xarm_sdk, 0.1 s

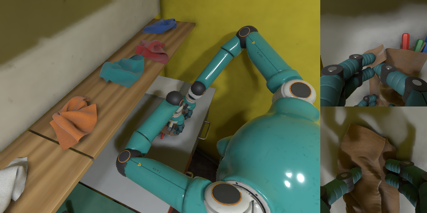R 498 -165 845, 38 13 -92, -88 -25 -40, 32, tips 0 -25 146, 12 24 146, -12 24 146. L 426 -30 891, 8 -7 -99, 95 29 6, 0, tips 0 7 146, 12 -6 147, -12 -5 147. Base. Camera 50 418 1659, 50 -49 -71, -75 -66 -7
right.set_servo_cartesian([498.4, -165.4, 844.8, -156.3, 1.0, -73.5])
right.set_gripper_position(215)
right.move_thumb(0.0, -25.4, 145.5)
right.move_index(11.5, 23.7, 146.0)
right.move_middle(-11.5, 23.5, 146.4)
left.set_servo_cartesian([425.8, -29.9, 890.8, 176.6, 5.1, 106.6])
left.set_gripper_position(0)
left.move_thumb(0.0, 7.2, 146.3)
left.move_index(11.5, -5.7, 147.5)
left.move_middle(-11.5, -5.4, 147.0)
base.move(0.0, 0.0, 0.0)

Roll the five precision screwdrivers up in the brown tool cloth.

right.set_servo_cartesian([496.3, -166.4, 843.4, -156.3, 1.0, -73.5])
right.set_gripper_position(225)
right.move_thumb(0.0, -25.3, 145.7)
right.move_index(11.5, 24.9, 146.5)
right.move_middle(-11.5, 24.2, 146.7)
left.set_servo_cartesian([424.8, -30.4, 889.3, 176.6, 5.1, 106.6])
left.set_gripper_position(3)
left.move_thumb(0.0, -2.3, 141.9)
left.move_index(11.5, 1.3, 144.7)
left.move_middle(-11.5, 1.5, 144.1)
base.move(0.1, 0.0, 0.0)
